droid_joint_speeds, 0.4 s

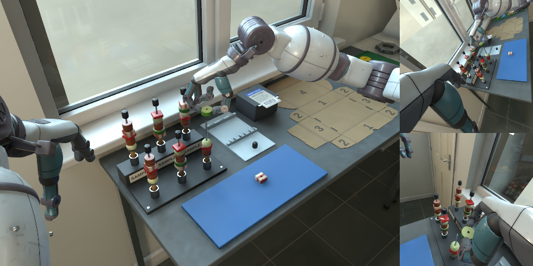R joints 86 40 -46 107 70 -74 31, 738 -58 1006, -16 30 -94, 88 47 0, 15, tips 25 33 133, 26 81 135, 9 56 78. L joints 95 67 -43 99 102 -83 -27, 693 384 1117, 0 0 -100, -54 84 0, 119, tips 22 14 152, 30 -130 154, 6 -130 154. Torso joints 415. Base. Camera 207 548 1576, 53 -57 -62, -75 -66 -3

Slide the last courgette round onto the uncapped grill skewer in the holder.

[-0.01, -0.04, -0.03, 0.08, -0.07, -0.01, 0.11, 1.00, 0.000, 0.000, 0.000, 0.000, 0.000, 0.000, 0.000, 0.000, 0.000, 0.00, 0.00, 0.00, 0.00, 0.00, 0.00, 0.00, 0.00, 0.000, 0.000, 0.000, 0.000, 0.000, 0.000, 0.000, 0.000, 0.000, 0.000, 0.000, 0.000, 0.000]
